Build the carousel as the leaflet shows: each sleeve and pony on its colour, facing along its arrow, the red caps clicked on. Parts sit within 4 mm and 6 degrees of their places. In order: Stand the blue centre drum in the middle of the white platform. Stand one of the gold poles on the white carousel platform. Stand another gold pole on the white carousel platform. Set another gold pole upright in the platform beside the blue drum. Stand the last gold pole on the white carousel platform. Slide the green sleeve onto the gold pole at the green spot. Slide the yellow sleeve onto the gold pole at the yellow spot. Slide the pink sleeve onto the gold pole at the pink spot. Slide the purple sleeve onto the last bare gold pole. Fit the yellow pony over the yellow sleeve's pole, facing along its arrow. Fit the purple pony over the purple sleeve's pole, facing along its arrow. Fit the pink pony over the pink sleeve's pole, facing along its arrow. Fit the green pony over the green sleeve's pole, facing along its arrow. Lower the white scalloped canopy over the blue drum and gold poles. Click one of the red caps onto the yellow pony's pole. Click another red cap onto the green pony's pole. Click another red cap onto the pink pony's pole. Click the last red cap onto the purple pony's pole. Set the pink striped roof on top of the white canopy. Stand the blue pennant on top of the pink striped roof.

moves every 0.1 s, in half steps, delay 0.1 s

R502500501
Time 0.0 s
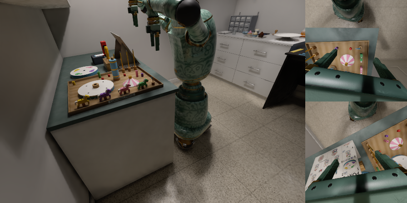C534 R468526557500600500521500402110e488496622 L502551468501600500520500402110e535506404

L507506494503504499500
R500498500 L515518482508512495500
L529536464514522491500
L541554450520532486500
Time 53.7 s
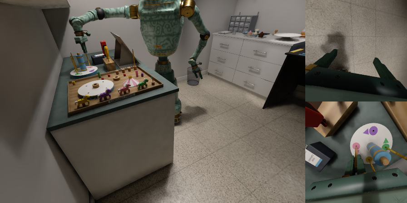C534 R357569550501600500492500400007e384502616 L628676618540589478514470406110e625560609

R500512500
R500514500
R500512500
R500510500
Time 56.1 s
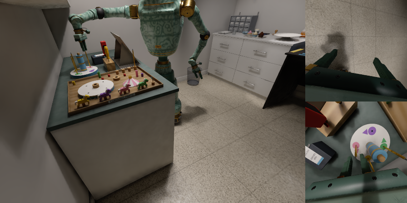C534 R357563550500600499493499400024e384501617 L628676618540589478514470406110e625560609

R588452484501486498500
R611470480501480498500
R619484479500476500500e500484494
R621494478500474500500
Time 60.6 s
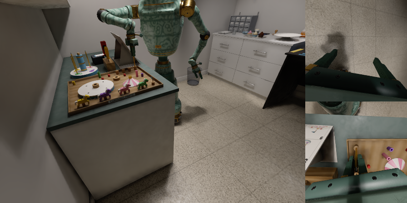C534 R460577532500600500565500424012e403505575 L628676618540589478514470406110e625560609

R500500500500500500497
hold
R500496500
R502480501
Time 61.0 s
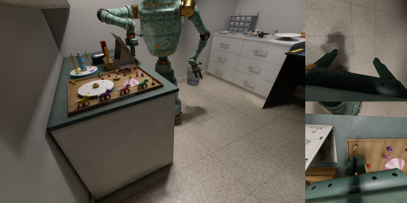C534 R460577532500600500565500424007e403505575 L628676618540589478514470406110e625560609

R502460501
R500444500
R489438500500502500500
R456446497500510500500
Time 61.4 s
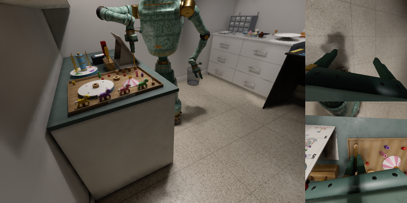C534 R460568532500600500565500424007e403501575 L628676618540589478514470406110e625560609

R416460494500516500500
R391480493501522498500
R382496493501528498500
R378504492500532500500
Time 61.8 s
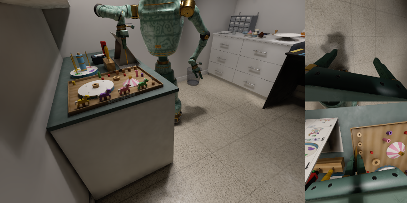C534 R442562531501600500555499416007e396496584 L628676618540589478514470406110e625560609

R378508492499534502500
R380510493499536502500
R380512493499536502500
R380512493499536502500
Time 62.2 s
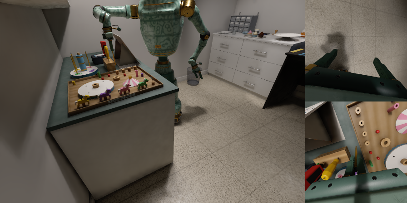C534 R417563529501600499532499405007e390498595 L628676618540589478514470406110e625560609

R378512492500536500500
R380512493500536500500
R378510492499532502500
R383510492499528502500
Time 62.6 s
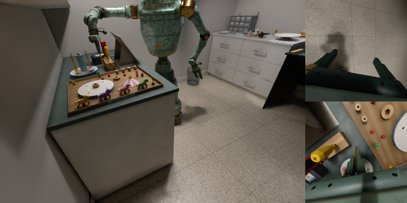C534 R392566527502600499507499400007e388500599 L628676618540589478514470406110e625560609

R391510493499522502500
R412508495501516503500
R438504494501508503500
R469502496499504502500
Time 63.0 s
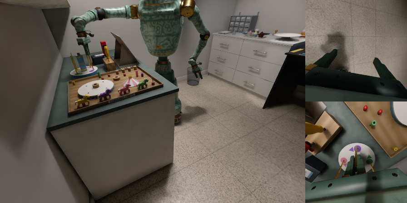C534 R371568526501600500493500400007e390502596 L628676618540589478514470406110e625560609

hold
R501500498499500502500
hold
hold
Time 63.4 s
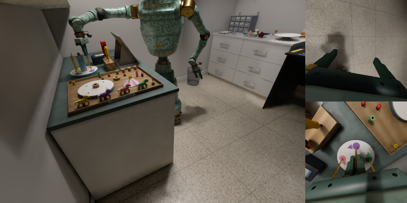C534 R369568525501600499492499400007e391502594 L628676618540589478514470406110e625560609

R500506500499500502500
R498514499
R498516499
R500512500
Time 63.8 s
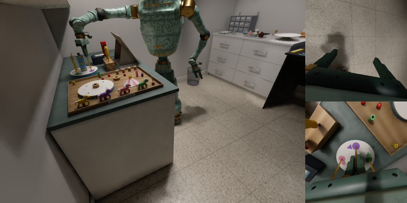C534 R368570525500600499492499400007e391503594 L628676618540589478514470406110e625560609

R502510501
R502510501
R500506500
hold
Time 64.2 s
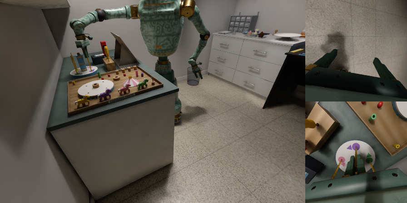C534 R369572525500600499492499400007e391504594 L628676618540589478514470406110e625560609

hold
R500506500
R500516500
R500526500
R500530500
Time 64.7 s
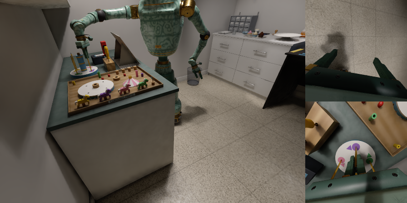C534 R369574525500600499492499400007e391506593 L628676618540589478514470406110e625560609

R500522500
hold
hold
R500502500500500500517
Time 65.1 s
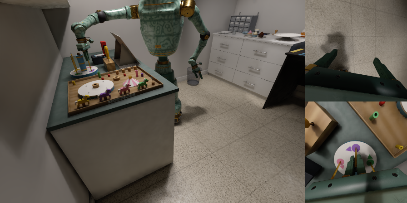C534 R369577525500600499492499400007e391507593 L628676619540589478514470406110e625560609

R498496499
R498480499
R500460500
R502448501
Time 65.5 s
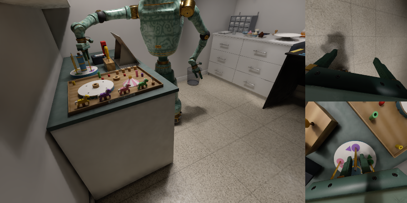C534 R368576525500600499492499400024e391506593 L628676618540589478514470406110e625560609

R502444501
R499440504500502500500
R497440514501508503500
R488450545502524512500
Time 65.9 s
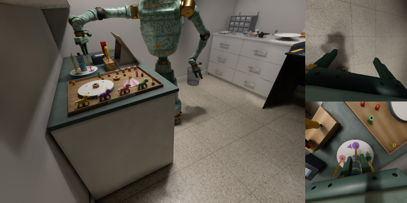C534 R368565525500600499491499400024e390501595 L628676618540589478514470406110e625560609

R478462577505540519500
R472480596508552523500
R472494597511558526500
R476502592516560526500
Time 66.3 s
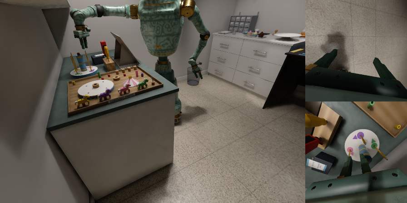C534 R364557538488599503467499406024e386496608 L628676619540589478514470406110e625560609

R478504586518560525500
R480506587520562521500
R480510587522562520500
R481514589525560519500
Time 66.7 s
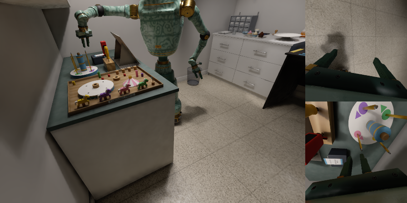C534 R360558557476595521431499428024e385496616 L628676618540589478514470406110e625560609

R483520590526560515500
R486536589528558511500
R488552579525552508500
R492554553519538506500
